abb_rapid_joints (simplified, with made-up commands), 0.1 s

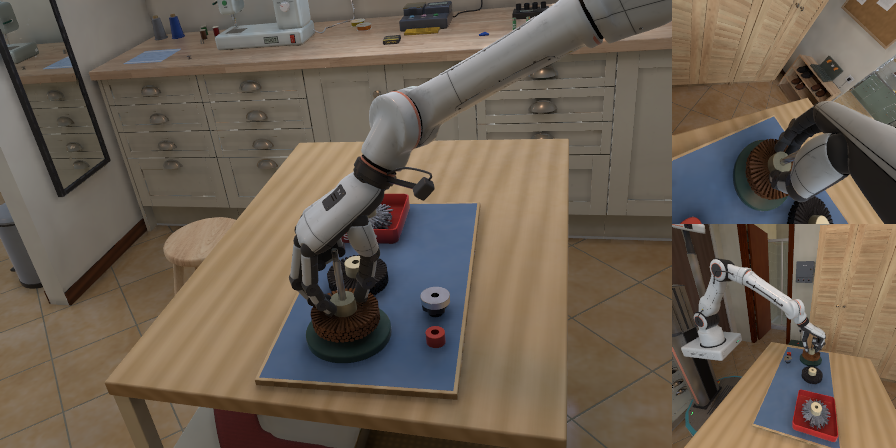R joints 10 30 88 24 39 -66, 759 -33 952, -1 -1 -100, 93 37 -1, 31, tips 21 41 176, 33 93 178, 8 94 178, -14 61 79, -31 60 72. Torso joints 503. Camera 558 783 1558, 20 -85 -49, -98 -15 -14
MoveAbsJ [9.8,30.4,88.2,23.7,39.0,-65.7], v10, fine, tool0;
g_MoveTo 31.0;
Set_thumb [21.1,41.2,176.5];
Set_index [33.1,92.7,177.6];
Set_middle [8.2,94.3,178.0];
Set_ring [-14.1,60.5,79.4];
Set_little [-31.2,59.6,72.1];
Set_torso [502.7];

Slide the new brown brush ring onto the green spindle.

MoveAbsJ [9.8,30.6,88.8,24.8,38.1,-66.4], v50, fine, tool0;
g_MoveTo 17.2;
Set_thumb [21.1,42.2,176.0];
Set_middle [8.2,93.8,177.4];
Set_ring [-14.3,60.4,79.6];
Set_little [-30.1,58.7,72.9];
